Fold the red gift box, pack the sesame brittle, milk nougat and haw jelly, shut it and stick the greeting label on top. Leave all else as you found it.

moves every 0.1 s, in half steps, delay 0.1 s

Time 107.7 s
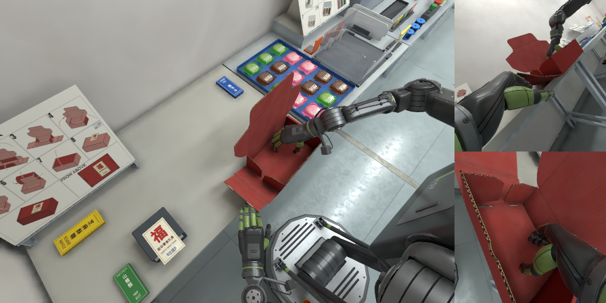C561 R557701363500600500401500512057t514511625i521583625m504583625r488583621l472585609e654643381 L521699294502569573499573431063t554480622i520411628m504393626r488392621l471395601e574667198

L493452528500514500500i501488497
Rm500496501 L496452532500518502500t490510497i501495498
Rt502504501i500501501 L500454536496524502500t494503499i501496499m500497500l501500500
L506458540492530502500i500496499m500496500l501501501
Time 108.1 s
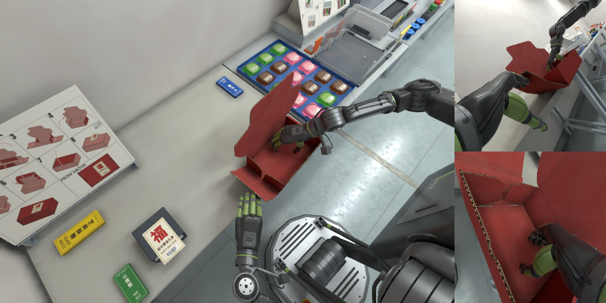C561 R557701363499600500401499512057t515510624i521582625m505583625r488583621l472585609e654643381 L521689300511569571490572431096t518512623i521398625m504398626r488393622l471396602e563666197

L508462542490532504500i500494498m500496500
L508466546488534505500i500494498l500499500
Ri500501500 L508470546486534505500
Rt503504500m499496500 L508474546484534505500
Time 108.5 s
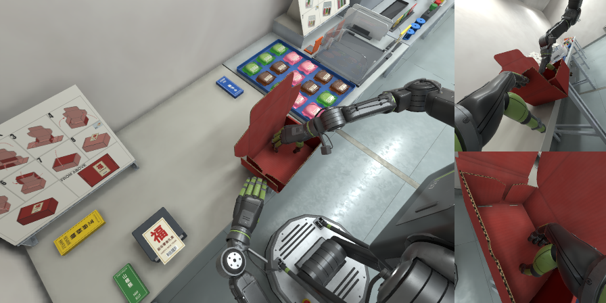C561 R557701363500600500401500512057t515511624i521582626m504583625r488583621l472585609e654643381 L523681309525576560470565430096t515512623i521394624m504394626r488393622l472396603e544664201

L506478538488528505500
L503488520494514504500
Ri500502500 L502496506
hold
